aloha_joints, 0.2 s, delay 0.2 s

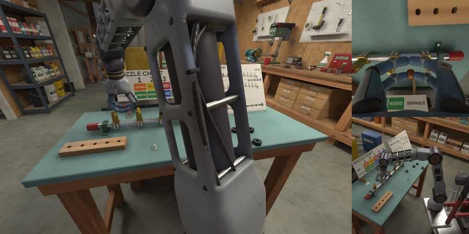R joints 11 14 95 -5 62 -63, 853 -119 116, 14 -10 -99, 59 81 0, 0, tips 18 -9 131, 18 4 131, -18 12 130, -18 -12 130. Torso joints 225. Base. Head -47 27. Camera 312 123 366, 61 -65 -46, -73 -68 0
[0.185, 0.238, 1.665, -0.085, 1.087, -1.097, 0.00, 0.018, -0.009, 0.131, 0.018, 0.004, 0.131, -0.018, 0.012, 0.130, -0.018, -0.012, 0.130, 0.225, 0.000, 0.000, 0.000, -0.818, 0.480]

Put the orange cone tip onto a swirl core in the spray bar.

[0.099, 0.298, 1.610, -0.113, 1.064, -0.997, 0.00, 0.018, -0.006, 0.129, 0.018, 0.001, 0.130, -0.018, 0.009, 0.129, -0.018, -0.008, 0.129, 0.225, 0.000, 0.000, 0.000, -0.817, 0.480]
